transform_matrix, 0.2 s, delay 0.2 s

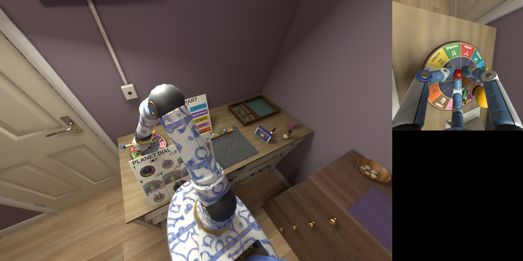R 576 195 116, 43 26 -87, 81 -54 24, 16, tips 0 -16 146, 15 8 146, -14 7 146. Base. Camera 7 112 809, 56 -33 -76, -50 -87 0
matrix: 0.406 0.806 0.430 0.576 0.802 -0.540 0.256 0.195 0.439 0.240 -0.866 0.116; gripper: 0.016; thumb: 0.000 -0.016 0.146; index: 0.015 0.008 0.146; middle: -0.014 0.007 0.146
base: 0.000 0.000 0.000

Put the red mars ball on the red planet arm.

matrix: 0.406 0.806 0.430 0.576 0.802 -0.540 0.256 0.197 0.439 0.240 -0.866 0.107; gripper: 0.001; thumb: 0.000 -0.008 0.142; index: 0.003 0.001 0.140; middle: -0.004 0.002 0.141
